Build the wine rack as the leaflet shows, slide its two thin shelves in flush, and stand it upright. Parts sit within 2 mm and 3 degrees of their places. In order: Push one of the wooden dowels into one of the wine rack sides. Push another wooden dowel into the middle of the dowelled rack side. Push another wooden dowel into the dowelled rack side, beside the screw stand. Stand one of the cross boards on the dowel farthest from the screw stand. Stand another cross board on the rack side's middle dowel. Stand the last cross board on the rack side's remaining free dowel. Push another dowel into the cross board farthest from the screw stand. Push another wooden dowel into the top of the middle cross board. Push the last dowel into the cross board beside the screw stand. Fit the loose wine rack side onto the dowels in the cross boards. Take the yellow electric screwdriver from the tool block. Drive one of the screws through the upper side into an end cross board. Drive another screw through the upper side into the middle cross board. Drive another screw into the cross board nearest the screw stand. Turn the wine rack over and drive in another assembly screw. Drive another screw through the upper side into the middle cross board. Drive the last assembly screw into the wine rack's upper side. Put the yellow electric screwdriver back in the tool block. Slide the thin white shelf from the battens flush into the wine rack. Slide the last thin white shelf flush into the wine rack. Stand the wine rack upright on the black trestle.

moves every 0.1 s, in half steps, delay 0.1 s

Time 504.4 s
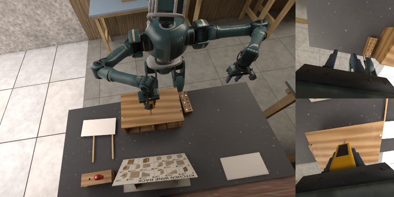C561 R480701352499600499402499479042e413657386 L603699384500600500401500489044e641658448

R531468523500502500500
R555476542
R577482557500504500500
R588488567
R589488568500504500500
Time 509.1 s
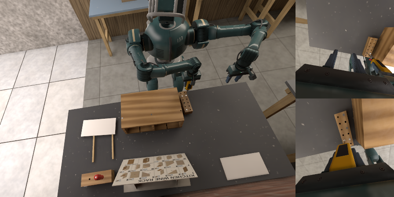C561 R545727400500600499401500486042e475657377 L603699385500600500401500489044e642658448

R496506501
R494504500
R497502497
hold
R499502496
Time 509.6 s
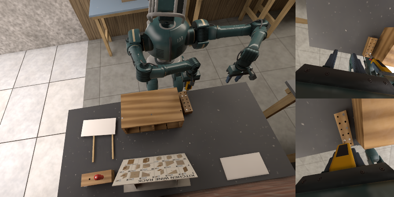C561 R545727400501600500401501486042e474657377 L603700385500600500401500489044e642658448

R502502496
R503502497
R501502502
hold
hold
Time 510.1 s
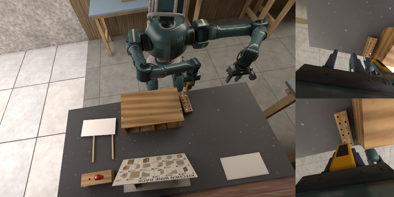C561 R545727400500600500401500486042e474657377 L603700385500600500401500489044e642658448

hold
hold
hold
hold
R500486500
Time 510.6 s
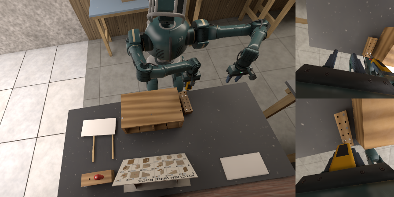C561 R545727400500600500401500486042e475657377 L603700385500600500401500489044e642658448

R500468500
R501448502
R500436500
R496428490
R490426474
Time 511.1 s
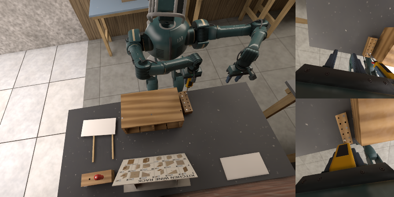C561 R545717400500600500401500486042e474653378 L603700385500600500401500489044e642658448

R481428451
R472432432
R468432421
R467432420
R468432421
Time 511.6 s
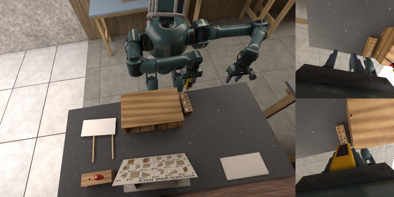C561 R539699385500600500401500486042e465647378 L603700385500600500401500489044e642658448

R467436420498502501500
R465450414
R466466413
R471492427
R481512451
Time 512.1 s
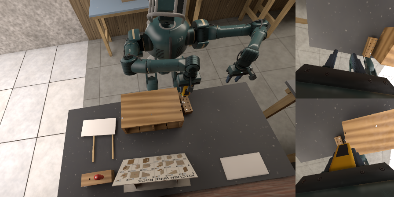C561 R531687365499600500401499487042e458644378 L603700385500600500401500489044e642658448

R490514477
R498506494
hold
hold
hold
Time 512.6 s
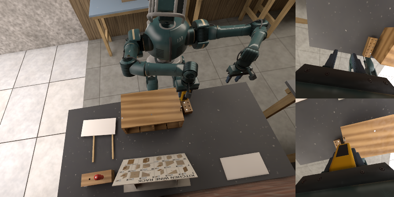C561 R529689358499600499401499487042e457646378 L603700385500600500401500489044e642658448

R505504496
R506508492
R505510493
R502508499
R501508502
R500510500
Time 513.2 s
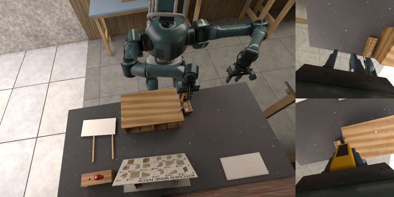C561 R530691357499600500401499487042e458647377 L603700384500600500401500489044e642658448

R500514500
R498516501
R498516501
R500514500
R500512500
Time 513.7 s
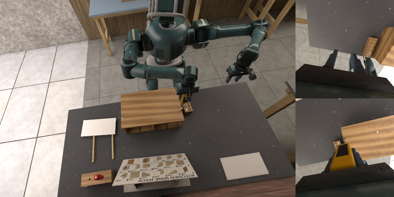C561 R530695357499600499401499487042e457649377 L603700385500600500401500489044e642658448

R500510500
hold
hold
hold
hold
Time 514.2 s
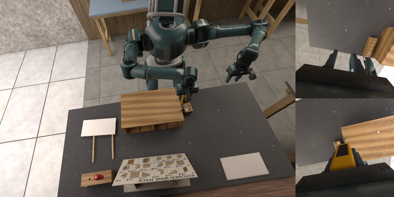C561 R530696358500600499401499487042e457649376 L603699385500600500401500489044e642658448

R500512500
R500518500
R499526498
R499530498
R499532498
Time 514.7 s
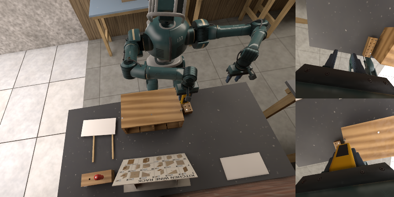C561 R530697358500600498401500486042e457649376 L603699385500600500401500489044e642658448

hold
R500534497
hold
R500534497
hold
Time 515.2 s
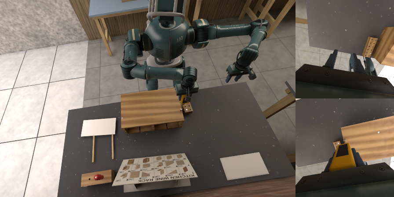C561 R530697358500600498401499486042e457650376 L603699385500600500401500489044e642658448

R500532497
R500532497
R500532497
R500532497
R500534497
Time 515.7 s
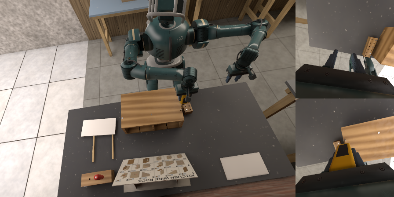C561 R530698358499600499401499485042e457650376 L603699385500600500401500489044e642658448

hold
hold
R500532497
R500532497
R500534497
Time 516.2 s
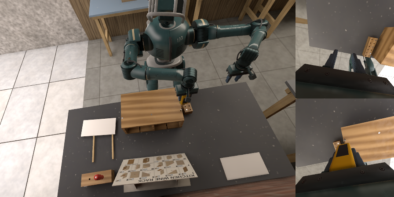C561 R530699358499600499401499485042e457650376 L603699385500600500401500489044e642658448

hold
hold
R500532497
R500534497
hold
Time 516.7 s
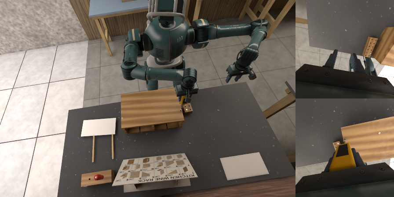C561 R530700358499600499401499485042e457651376 L603699385500600500401500489044e642658448

hold
R499534496
hold
hold
R500534497
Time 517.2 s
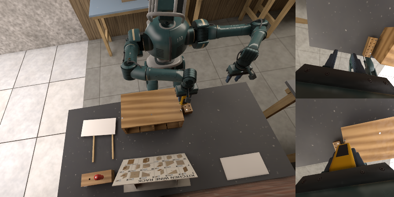C561 R530700358499600499401499484042e457651376 L603699385500600500401500489044e642658448

hold
R500534497
hold
R499534496
hold
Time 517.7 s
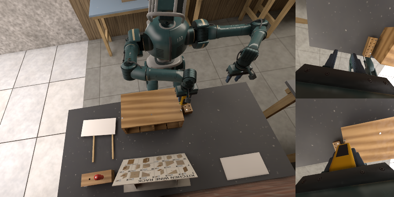C561 R530701358499600498401499484042e457651376 L603699385500600500401500489044e642658448

R499534496
hold
R500534497
hold
R500534497
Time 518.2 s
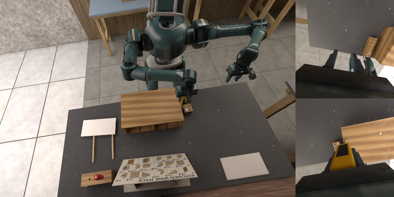C561 R530702358499600499401499484042e457652375 L603699385500600500401500489044e642658448

R499534496
R499534496
R499534496
R499534496
R500534497
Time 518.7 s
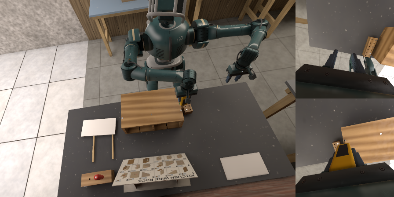C561 R530702358499600499401499483042e457652375 L603699385500600500401500489044e642658448

R500534497
R499534496
R499534496
R499534496
R499534496
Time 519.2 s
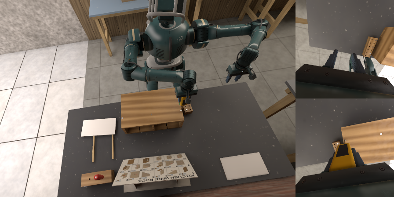C561 R530703358499600499401499483042e456652375 L603699385500600500401500489044e642658448

R500534497
R499534496
R499534496
R499536496
hold
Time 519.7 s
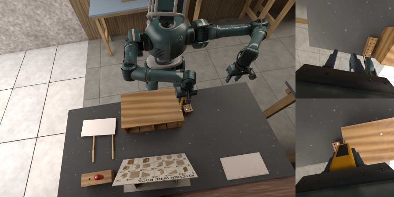C561 R530703358499600499402499483042e456653375 L603699385500600500401500489044e642658448

hold
hold
hold
hold
hold
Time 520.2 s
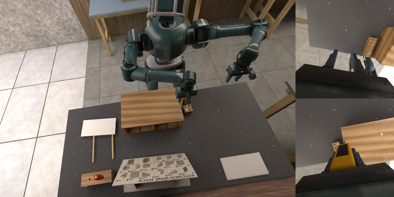C561 R530704358499600499402499482042e456653375 L603699385500600500401500489044e642658448

hold
hold
R499532496
R499534496
hold
hold
R499536496
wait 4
R499534496
hold
hold
R499532496503504500500 L480512496496494498500
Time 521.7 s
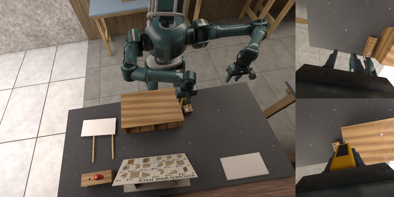C561 R530704358499600499402499482042e456653375 L603699385500600500401500489044e642658448

R499530496503500500500 L458524494490488495503
R500522497501500502500 L434536491482480492500
R499512498500500500500 L420544490478476490500
R499502498500498500500 L413548491478474490500
R499490498 L410548494478474490500e468470430
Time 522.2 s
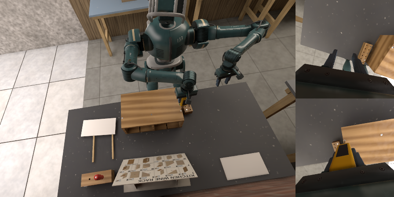C561 R530704358499600499402499481042e456653375 L589707384507599487403503474047e640656443

R499472498500498500500 L410546494475474490500e453462416
R494458500 L409544497475474490503
R474470501 L409544497476472491500
R450488501 L408546495476472491500
R421500500 L408546495475472490500
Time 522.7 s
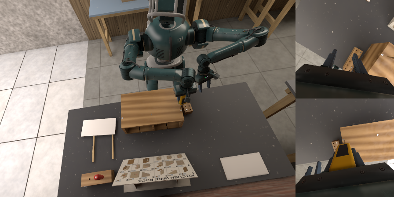C561 R526698357499600499402499479042e455650376 L565719383521593470413504451050e626648420

R401500502500502500500 L412542497476474491500
R389500504 L426534498479478494500
R389500504501502502500 L445526501485484495500e406508447
R391500503503502500500 L470516499492490497500
R391500503
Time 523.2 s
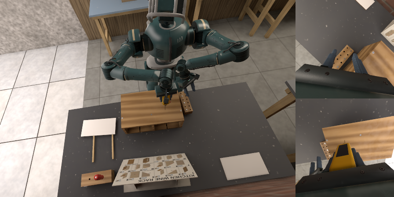C561 R503699358500600499402499481042e431652379 L547727382534585460423501436050e597649396

R391500503500502500500
R392500504 L501500502
R391500503501502502500
R388500503501504502500
R389500504e427516562
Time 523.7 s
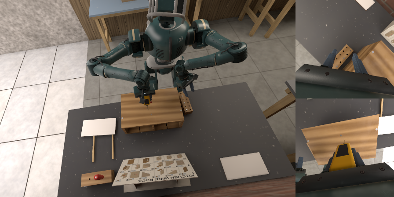C561 R471699358500600499402500483042e407656390 L546728382535585460424500435050e594649395

R391500503500502500500e432518565
R391500503e440518566
R389500501500502500500e446522566
R392500501e453518565
R391500503
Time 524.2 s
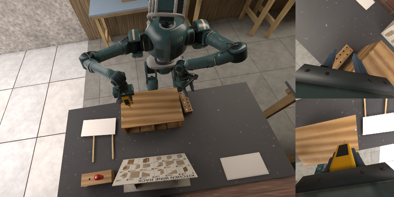C561 R443699358500600499401500485042e390662407 L546728382535585460424500435050e594649395

R391500503500502500500
R391500503
R391500503500502500500
R391500503500502503500
R391500503500504503500
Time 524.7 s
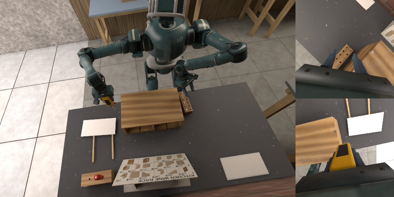C561 R414700359500600499401500486042e381667422 L546728382535585460424500435050e594649395

R392500501
R411498501
R433498500
R466498501
hold
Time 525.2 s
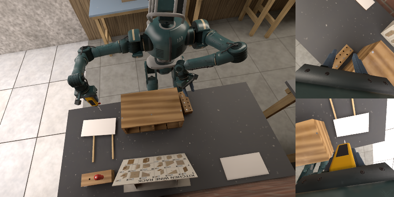C561 R391700359499600500401499488042e379670430 L546728382535585460424500435050e594649395

R500498500
hold
B500500499
B498498493
B494494481
B489490466
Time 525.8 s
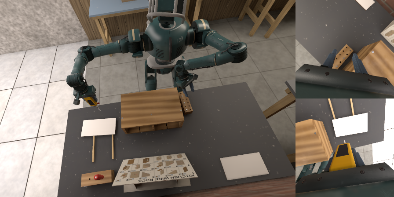C561 R390700360499600500401499488042e378670431 L545728382534585460424500435050e593649395

B484487452
B480484441
B477482432
B476481426
B475480422
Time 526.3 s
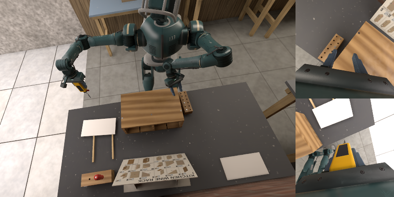C561 R365700391499600500400499506042e366670462 L522728385527585454413500450050e571649389

B475480422
B475480425
B477482431
B480484438
B483487449
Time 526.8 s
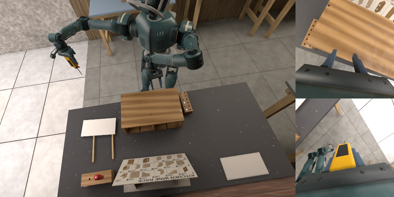C561 R338700445499600500406499533042e358670514 L487728397514585449403501475050e536649387

B488490462
B492493476
B497497489
hold
hold
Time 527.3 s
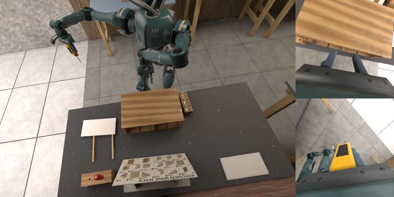C561 R331700472499600500410499544042e360670538 L473728406507585447401500487050e520649390

hold
hold
hold
hold
hold
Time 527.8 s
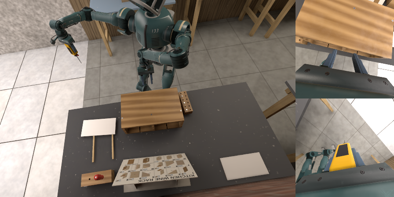C561 R331700471499600500410499544042e360670537 L474728405507585448401500487050e521649389

L499528498
L499558496
L498574494500502500500
L496568495
L499542498
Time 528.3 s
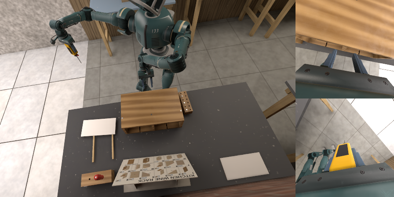C561 R331700471499600500410499544042e360670537 L473739404507585448401501488050e518655388

L500516500
hold
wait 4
L502498499
hold
hold
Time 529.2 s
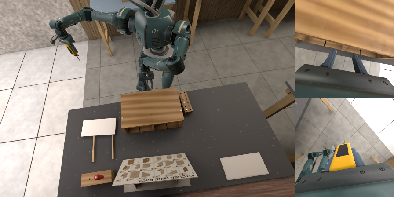C561 R331700471499600500410499544042e360670537 L473743404507585447401500488050e516659388

hold
L502512496493500501500
L503526492485502498500
L505540488476502497500
L504546480469502498500e451552511
L506552473468502496500e460568509
